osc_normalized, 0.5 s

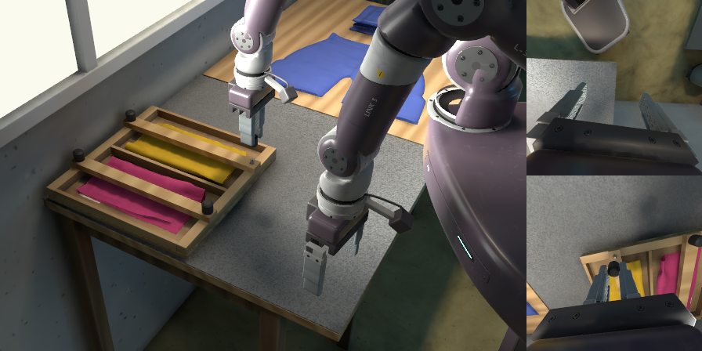R 387 -413 118, 0 -1 -100, 59 81 -1, 21. L 297 -29 143, 0 0 -100, 68 74 0, 94. Base. Camera 483 610 849, -9 -77 -63, -99 10 2

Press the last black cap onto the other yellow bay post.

[-0.001, 0.022, -0.157, 0.000, 0.000, 0.000, 0.99, 0.000, 0.000, 0.000, 0.000, 0.000, 0.000, -1.00, 0.000, 0.000, 0.000]
